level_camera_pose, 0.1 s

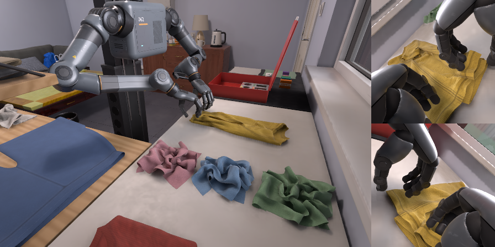R 28 400 854, 18 98 1, 98 -18 4, 33, tips 16 22 123, 26 71 125, 6 71 125, -15 72 121. L 79 405 950, 4 100 -8, -67 8 74, 33, tips 17 -22 124, 26 -71 125, 6 -72 125, -15 -72 121. Base. Camera 1199, 0 47 88, 100 0 0
R507600464518598501598482504033t500500500i500500500m500500500r500500500 L520601487504600492433508574033t500500500i500500500m500500500r500500500 B500500500

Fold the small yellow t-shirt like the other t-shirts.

R507601464518598501598482504033 L520602487504600492433508574033
